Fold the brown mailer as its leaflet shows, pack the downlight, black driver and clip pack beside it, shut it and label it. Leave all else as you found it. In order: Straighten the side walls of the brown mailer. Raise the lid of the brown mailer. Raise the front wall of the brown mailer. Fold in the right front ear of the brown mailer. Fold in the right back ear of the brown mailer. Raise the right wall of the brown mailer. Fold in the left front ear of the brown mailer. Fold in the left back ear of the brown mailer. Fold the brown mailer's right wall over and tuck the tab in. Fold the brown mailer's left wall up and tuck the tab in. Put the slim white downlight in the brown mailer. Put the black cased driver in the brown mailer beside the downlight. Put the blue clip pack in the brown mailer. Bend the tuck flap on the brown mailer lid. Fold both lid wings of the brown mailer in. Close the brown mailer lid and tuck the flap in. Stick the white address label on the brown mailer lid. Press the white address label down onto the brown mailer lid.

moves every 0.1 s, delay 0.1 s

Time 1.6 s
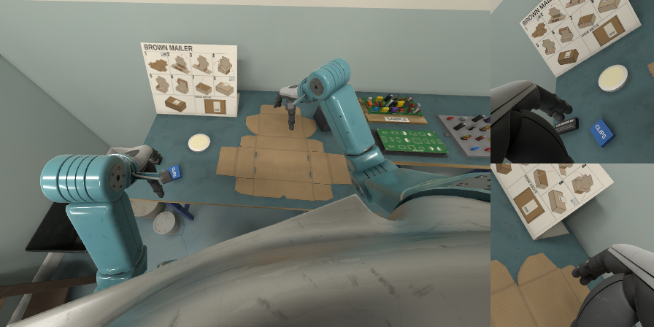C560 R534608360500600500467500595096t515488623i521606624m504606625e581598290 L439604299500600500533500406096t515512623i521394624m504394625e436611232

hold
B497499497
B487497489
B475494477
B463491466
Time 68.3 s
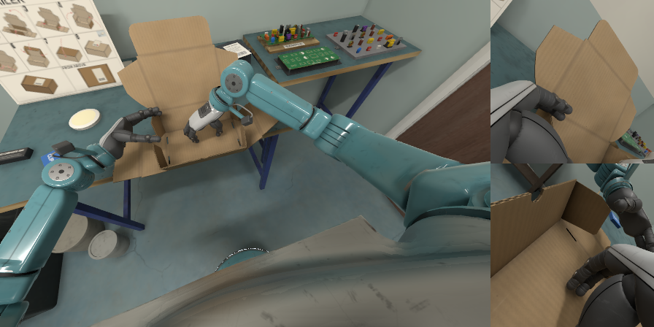C560 R467608336493598517405498470058t514510624i520582625m504585625e555580311 L436588330595503530530494405096t515512623i521395624m505393625e391592221

L504503489
L504504489497500499500m498501500
L504504489496501499500
L503504489495501498500m497500500
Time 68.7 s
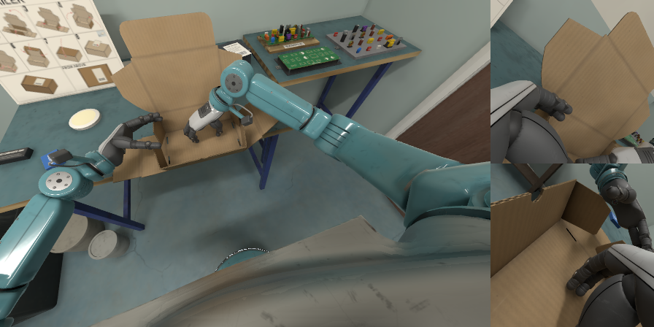C560 R467608336493598517405498470058t514510624i520582625m504585625e555580311 L438588325595503530530492405096t515512623i521395624m505394625e389591216

L503505490495500498500
L502508494502500501500
L501511498510501503500
L500512500512501503500
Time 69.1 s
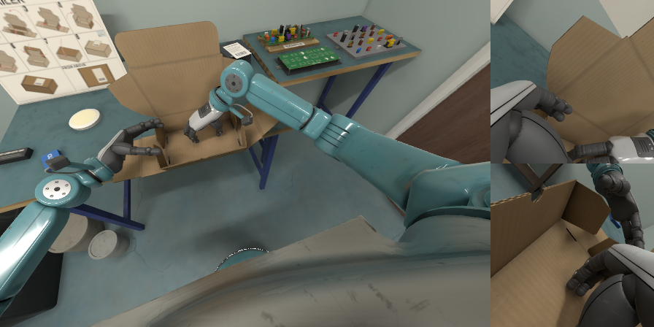C560 R467608336493598517405498470058t514510624i520582625m504585625e555580311 L439589320595503530530490405096t515512623i521395624m504393625e388590212

L499512501511500503500
L499509501
hold
Lt495500500
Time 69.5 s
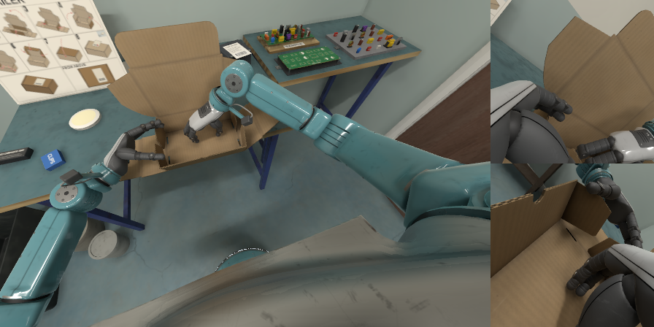C560 R467608337493598517405498470058t514510624i520582625m504585625e555580311 L439592320595503530529506405096t519512623i521395624m505394625e397599211

Lt494500500m497500500
Lt493500500
L500505502500500500500t494497500i500506501m498503499
L500506503t495492501i500512501m499508500
R502511501 L499506505501500500500t496487501i500515501m500512500
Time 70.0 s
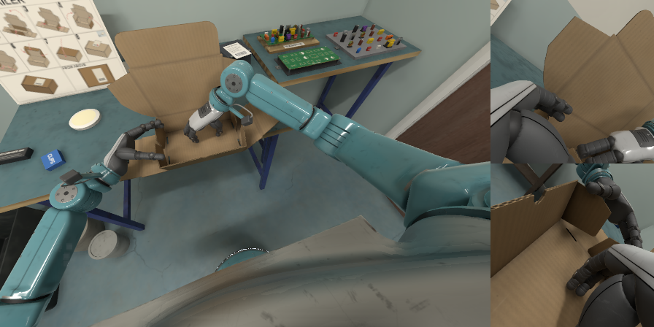C560 R467608337493598517405498470058t514510624i520582625m504585625e555580311 L439592320595503530529507405096t519512623i521396625m504395625e398599211

R502507501 L499506506t496487501i500512500m499513501
R503498502 L499505505502501500500i500505500m499513500
R507477503 L500505505502501501500i500503500m498505500
R510453505t501498500i501501500m500501500 L500505505t495498498m498505500
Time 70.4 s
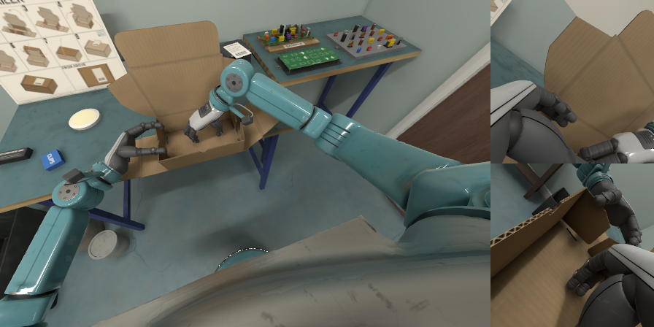C560 R468608336494598516405499470060t514510624i520584625m504585625e555580311 L439592321596503529529509405071t520496627i521412625m506408625e399600213

R513441505 L500505504501500501500t494504499i500503500
R516442507498502500500 L500506504502500500500t495498500i500505500m499504500
R527451511492507504500 L500506505502500500500t495494500i500507500m499504500
R538461515485513509500 L500506504502500501500t495492500i500506500
